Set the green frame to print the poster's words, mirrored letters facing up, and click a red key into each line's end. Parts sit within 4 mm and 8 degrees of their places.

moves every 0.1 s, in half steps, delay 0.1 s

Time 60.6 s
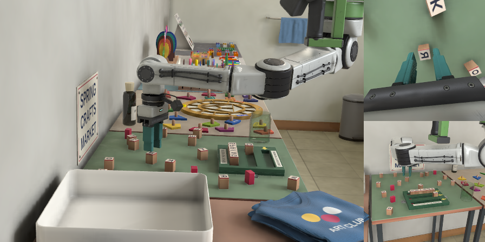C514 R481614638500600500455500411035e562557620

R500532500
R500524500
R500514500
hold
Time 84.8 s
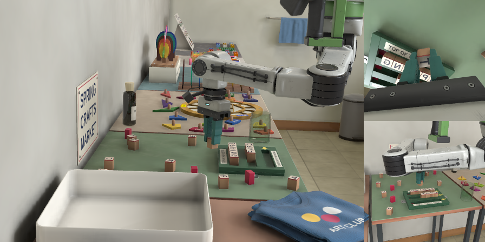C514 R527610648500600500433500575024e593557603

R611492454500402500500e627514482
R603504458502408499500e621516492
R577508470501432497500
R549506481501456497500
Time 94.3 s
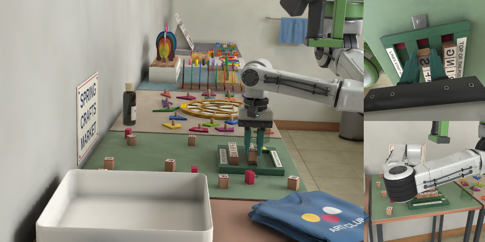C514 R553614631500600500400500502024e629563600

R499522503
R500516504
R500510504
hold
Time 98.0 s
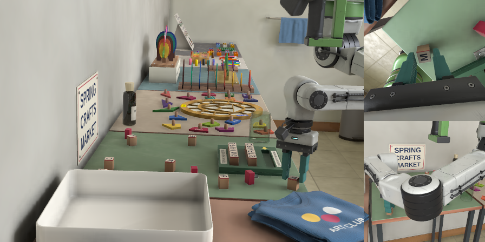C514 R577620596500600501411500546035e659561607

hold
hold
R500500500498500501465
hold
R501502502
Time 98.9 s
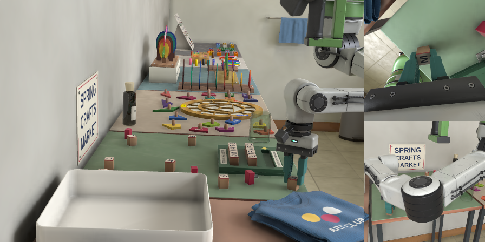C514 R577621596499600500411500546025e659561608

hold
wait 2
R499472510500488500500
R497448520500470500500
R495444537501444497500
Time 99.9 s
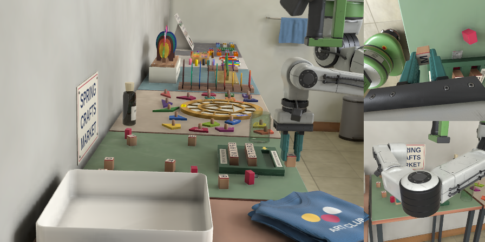C514 R575608608500600500401500484024e658559607

R489492565500398500500e478516494
R489496565502398499500
R491498564502400499500
R490500562500400500500
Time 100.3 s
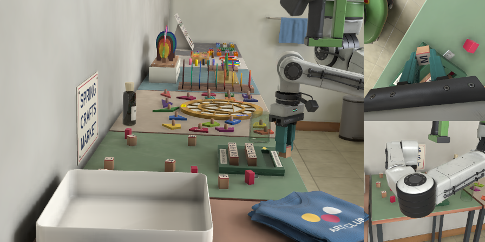C514 R573606622500600500437500422024e653562605

R490500562500400500500
R491498564501398502500e466524496
R491500564500398500500
R490500562500402500500
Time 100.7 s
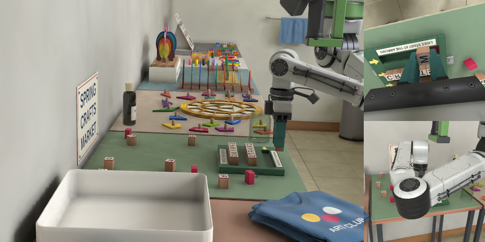C514 R571606635500600500506500400024e646567604

R491500559500404500500e452510492
R493502558500406500500e455492488
R491506559502406499500e450500491
R489508560501404502500e444514496
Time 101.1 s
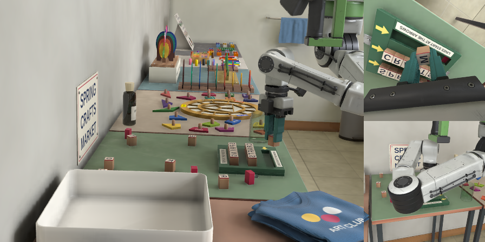C514 R569607648500600499568499427024e636570603

R491512559501406502500e445488491
R492512557500412500500e442448481
R495510541500432500500e454436482
R496506527501456502500e472454490
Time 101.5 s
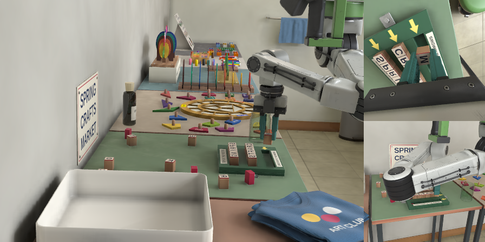C514 R567609660500600499599499483024e623566600

R499502512503478501500e490480499
R500500504e499490498
Re502496499
R500500500500500500500
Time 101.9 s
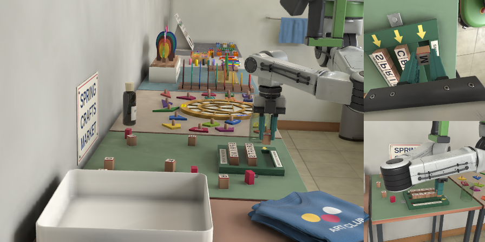C514 R567610662500600500600500497024e620560599

hold
R500508500
R502524499
R502534499
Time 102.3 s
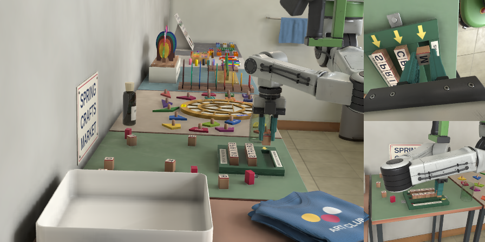C514 R567612662500600500600500497024e620560599

R500532500
R498526501
R500520504
R500512504
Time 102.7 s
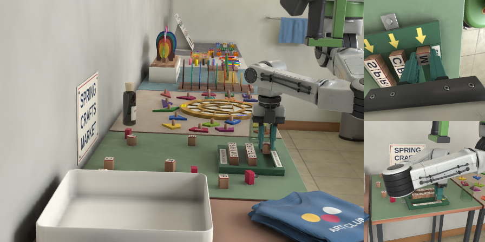C514 R567618662500600500600500497024e621564600

hold
hold
R500500500
hold
R500500500500500500511
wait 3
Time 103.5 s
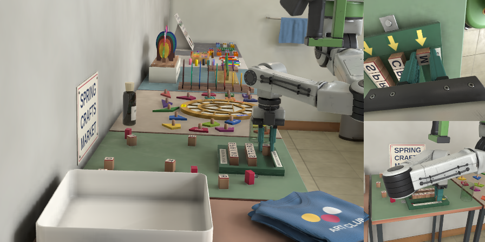C514 R567619663500600500600500497024e621565600

hold
hold
hold
hold
R500478500
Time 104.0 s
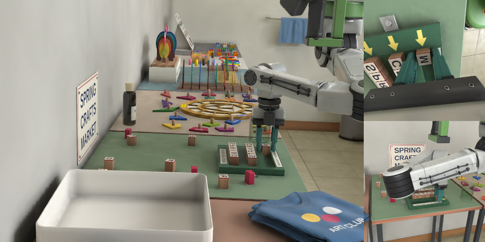C514 R567619663500600500600500497035e621565600

R500460500
R499458498
R492470493
R475480475500502500500
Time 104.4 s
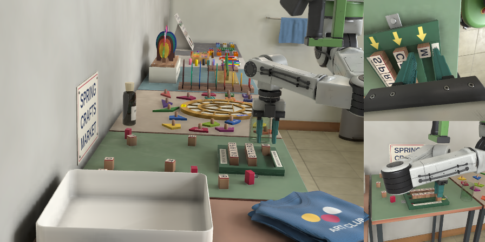C514 R567612662500600500600500497035e620562599

R455490454500504500500
R434496433500506500500
R420498418500508500500e489480497
R414500412500508500500
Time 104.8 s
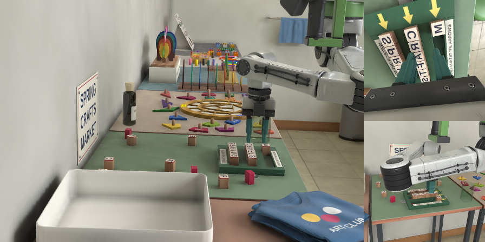C514 R556610651500600500600500494035e620559599

R413500410498508501500
R413500410498508501500
R413500410498508501500
R411500411498508501500e452484503
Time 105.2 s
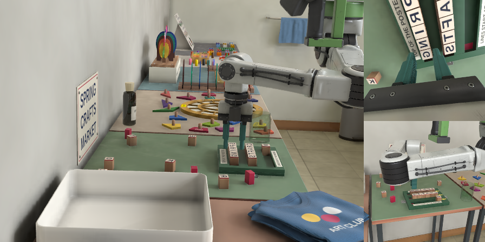C514 R538610632501600501599499488035e614556599

R411500411498508501500e446488506
R412500409498508501500e442502511
R413502410498508501500e432512516
R411506411498508501500
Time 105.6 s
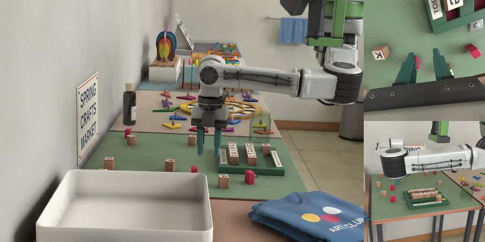C514 R519610613501600500598499482035e602555600

R412512413499508503500
R416516416499508503500
R424514423498506501500
R445512444498504501500
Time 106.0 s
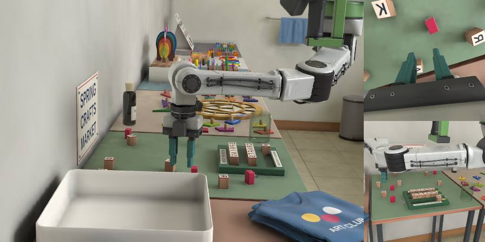C514 R501613595500600501597500477035e585555605

R465508464496504502500
R482504483
hold
hold
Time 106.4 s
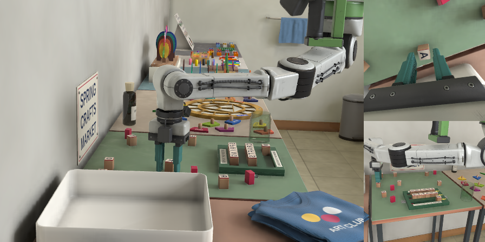C514 R495614589500600500597500475035e575554610

hold
R500516500
R500530500
R500532500
R500524500
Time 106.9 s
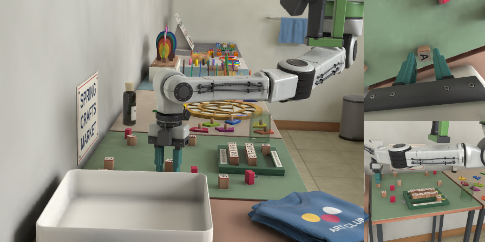C514 R495618589500600500597500475035e574556611

R500514500
hold
hold
R500498500500500500465
R500500500
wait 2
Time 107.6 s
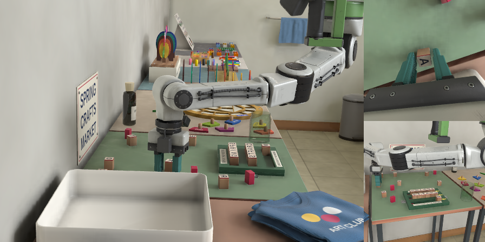C514 R495621588500600500597500475035e574558611

hold
hold
hold
hold
